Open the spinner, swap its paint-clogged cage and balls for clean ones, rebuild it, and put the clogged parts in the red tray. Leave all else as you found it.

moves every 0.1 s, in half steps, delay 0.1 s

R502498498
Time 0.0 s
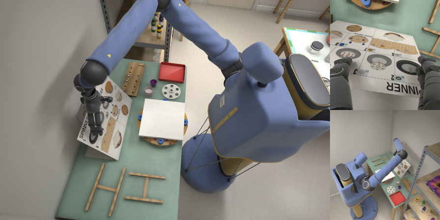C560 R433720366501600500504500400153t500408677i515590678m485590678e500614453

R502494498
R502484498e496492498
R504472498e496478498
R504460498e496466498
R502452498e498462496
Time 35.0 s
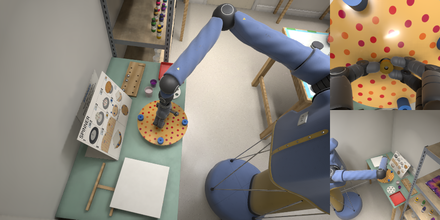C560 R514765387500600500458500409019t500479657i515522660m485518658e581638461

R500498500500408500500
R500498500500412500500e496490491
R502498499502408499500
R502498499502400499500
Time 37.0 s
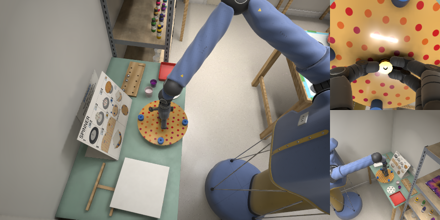C560 R514765386500600500485500599019t500478658i515520660m485518658e577601435

R501496502500410500500
R500498500500452500500
hold
hold
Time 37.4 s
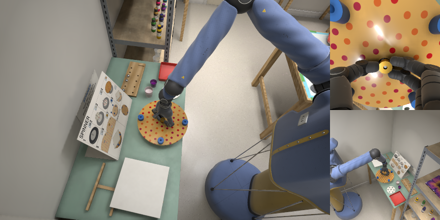C560 R514764386500600500431500572019t500478658i515520660m485517658e577595427

hold
R500498500t500503499i500497499m500499500
R500498500500504500500t500499500i500501500m500501500e499516516
R500498500500506500500t500498500i500502500m500502500e498524525
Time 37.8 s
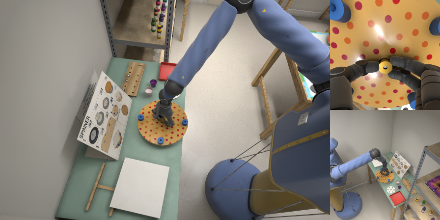C560 R514764386500600500431500572019t500477658i515520660m485517658e577595427

R500498500500514500500t500500499i500501500m500501500e498528529
R499498498500546500500t500499500i500502500m500502500
R500500496500582500500t500498500i500503500m500503500e501558559
R499500498500602500500t500493500i500507500m500508501e504572571
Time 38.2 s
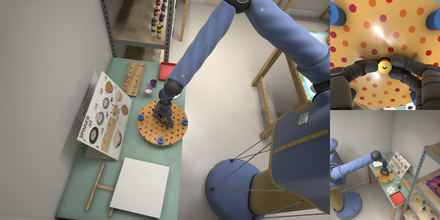C560 R514764386500600500443500582023t500475659i515521660m485519658e577599433

R500500500500606500500t500493500m500508501
R501498497500604500500t500493500i500505500
R499496494500604500500t500499500
R500498496500606500500t500502500m500502501
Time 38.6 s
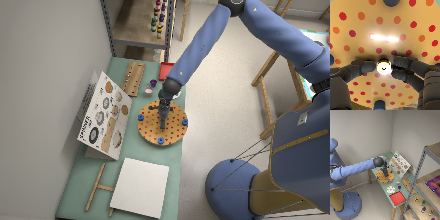C560 R514765387500600500514500599037t500468659i515527660m485527659e579611445

R501498497500606500500e499546527
R500498500500604500500
R500498500500606500500
R502500499500606500500e501546522
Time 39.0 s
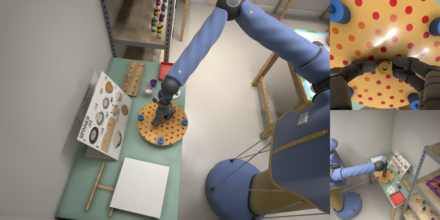C560 R513764387500600500584500554036t500470659i515529660m485528660e579622453

R502500499500606500500
R501498497500604500500
R501498497500602500500e500540513
R502498499500594500500
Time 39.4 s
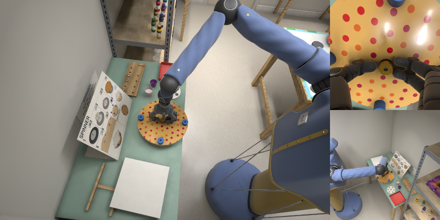C560 R513765387500600500599500490036t500470659i515529660m485528660e580629457

R502498499500590500500e501520508
R502498499500590500500
R501496497502594499500e501522506
R503498497502598499500
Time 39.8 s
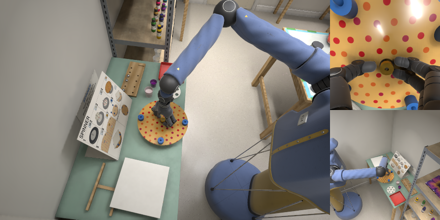C560 R513764387500600500565500424036t500470659i515529660m485528660e581635460

R503498497500600500500
R504498498501600502500e505536515
R503498501500602500500
R503496497500602500500e501534506
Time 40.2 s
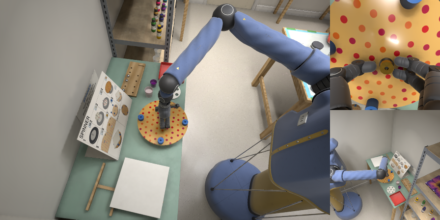C560 R514765387500600500507500400036t500470659i515529660m485528660e582640462

R503500497500600500500t500501500
R502498495500600500500t500503499i500498499m500498499e503532507
R503498497500602500500t500504500i500496500m500496500
R503496497500602500500t500502499i500498499m500498499
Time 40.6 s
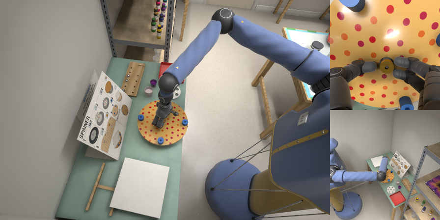C560 R514765387500600500438500421035t500471658i515528660m485528660e582647464

R501496497500600500500t500504499i500496499m500496499e500528504
R503500497500600500500t500504500i500495500m500494500
R502498495501600502500t500499501i500500501m500500501
R503504497500594500500t500500499i500499500m500499500
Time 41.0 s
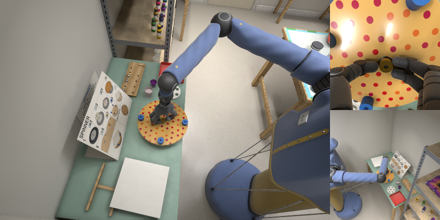C560 R514764387500600499401500483027t500475658i515524659m485524659e583652465

R498496496500558500500t500504498i500496499m500497499e497502499
Rt500507497i500494498m500494498e496482495
R501494497502498499500e494474492
R501496497500488500500t500506498i500495498m500496498e498472495
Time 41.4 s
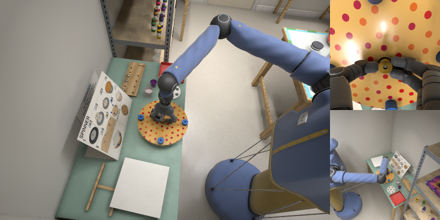C560 R514765387500600500404500527022t500477657i515522659m485521659e583654465

R502496499500454500500t500503499i500496499m500499500
R502494499500420500500t500504499i500496499m500499500
R500496500500402500500t500504499i500495499e495474494
R500496500500398500500t500505498i500494498m500497499
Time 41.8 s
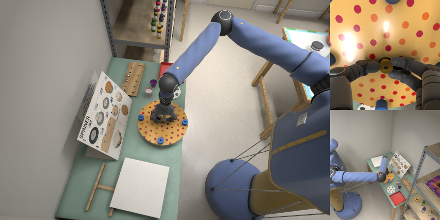C560 R514765387500600500400500497019t500478657i515521660m485518658e582648464

R500496500500400500500
R500498500500400500500t500506497i500493497m500496499e499474492
R500498500500400500500t500506498i500493497
R502496499502398499500
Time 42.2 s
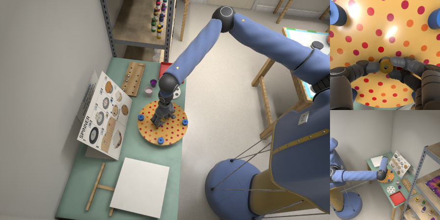C560 R514765387500600500428500431018t500479657i515521660m485518658e582642463

R502496499502400499500e493468485
R501498497500402500500
R502498499500408500500
R502498499500410500500
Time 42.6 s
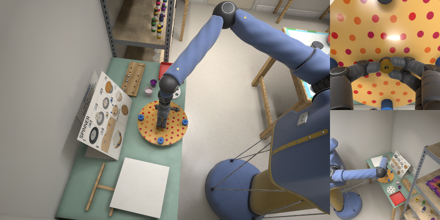C560 R513764387500600500492500400017t500480658i515521660m485518659e581635460

R502498499500408500500
R502498499500402500500
R502498499500396500500
R502498499500394500500
